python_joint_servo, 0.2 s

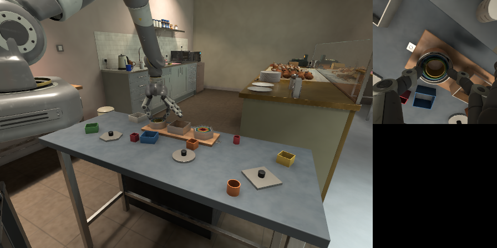R joints -20 52 12 92 -28 43 66, 574 288 929, 0 0 -100, 81 -59 0, 52, tips 0 -39 176, 30 121 160, 0 37 179, -30 121 160. Torso joints 906. Base. Camera 77 -549 1271, 59 71 -38, 77 -64 0
arm.servo_j([-0.353, 0.916, 0.217, 1.614, -0.485, 0.754, 1.155])
arm.gripper.move(0.052)
arm.move_thumb(0.000, -0.039, 0.176)
arm.move_index(0.030, 0.121, 0.160)
arm.move_middle(0.000, 0.037, 0.179)
arm.move_ring(-0.030, 0.121, 0.160)
torso.move(0.906)
base.move(0.000, 0.000, 0.000)

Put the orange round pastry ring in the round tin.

arm.gripper.move(0.053)
arm.move_index(0.030, 0.125, 0.157)
arm.move_ring(-0.030, 0.125, 0.157)
